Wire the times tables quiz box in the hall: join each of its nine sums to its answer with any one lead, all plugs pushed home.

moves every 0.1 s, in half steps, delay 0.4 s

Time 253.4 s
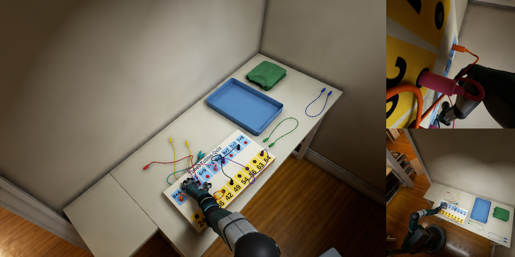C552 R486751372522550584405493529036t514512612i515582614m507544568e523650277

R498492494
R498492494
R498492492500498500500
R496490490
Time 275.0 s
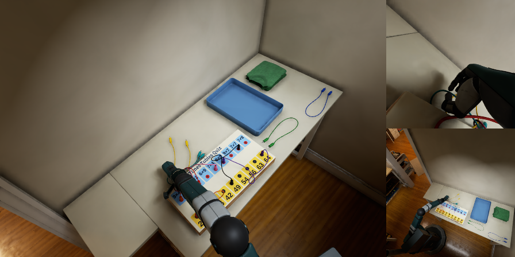C552 R451763387492597521447478582002t517532606i519554608m507544575e510667291

Rt500505500m499500500
Rt500505500
Rt500505500
Rt500506500
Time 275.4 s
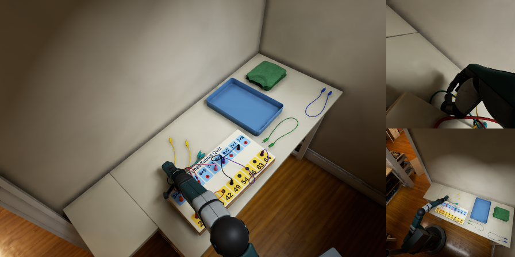C552 R451763387492597521447478582000t517531606i520548607m507544574e510667291

Rt501507496i502493495m500500499
Rt502514492i503487491m500500497
Rt503519487i505482485
Ri504483487m500500497
R498496500m500500497
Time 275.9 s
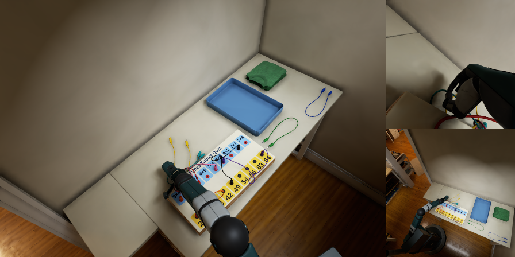C552 R451763387492597521447478582000t517535607i519550608m506544574e510667291

R496492500498500498500t502516490m500500497
R490486500494498496500m500500497
R484478499490498494500m500500497
R478472497488498493500m500500497
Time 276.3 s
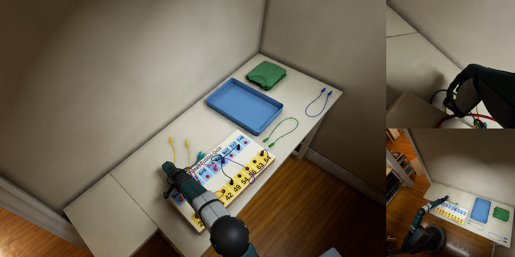C552 R451763387492597521447478582000t518539605i520547606m506544571e510667291

R476466495488496493500m500500497
R472462491490496494500m500500497
R471460489492496496500m500500497
R471460485494494496500t503517490m500501498
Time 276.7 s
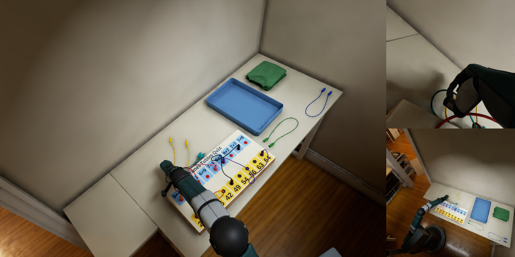C552 R449760387494598517446482582000t518539605i520547607m506544568e509667291

R469458480496494498500
R467458478498494498500
R469458480498494498500
R469460480496494498500
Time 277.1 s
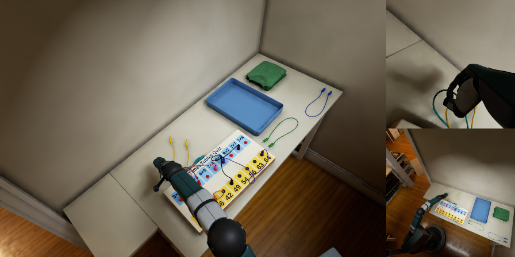C552 R444752385498600509443491582000t518539605i520547607m506544564e508667290

R467458478496494500500
R469458480498494500500
R471460481498494500500
R475468483498496500500
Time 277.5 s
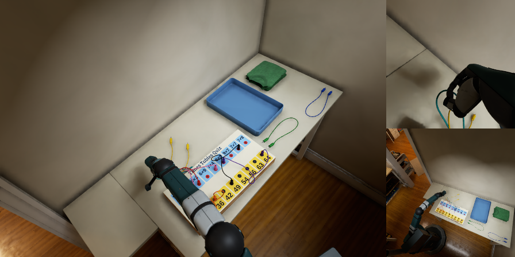C552 R437743381499600507439494579000t518539605i520547607m506545563e506665287

R483478489498496500500
R490488494
hold
R498498500500500500500
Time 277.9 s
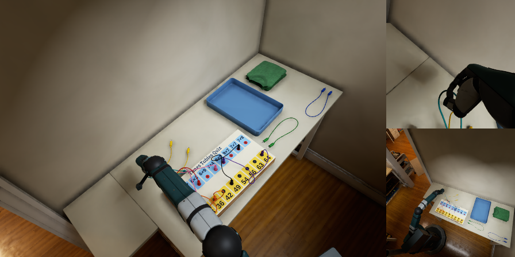C552 R430734376500600505436496577000t518539605i520547607m506545563e504664285

R500500500
hold
hold
hold
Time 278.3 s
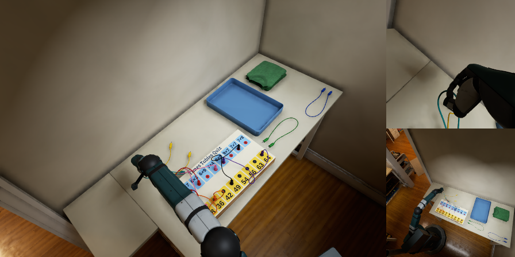C552 R428731375500600505435497576000t518539605i520547607m506545563e504664284

hold
R498498498
R496494496
R490488492500498500500
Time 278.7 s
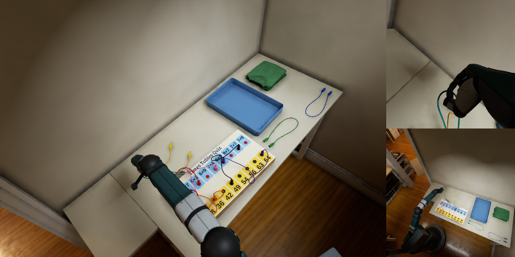C552 R428731375500600505435497576000t518539605i520547607m506545563e504664284

R489484487500496500500
R487482485
R485482485500496500500
R485482485
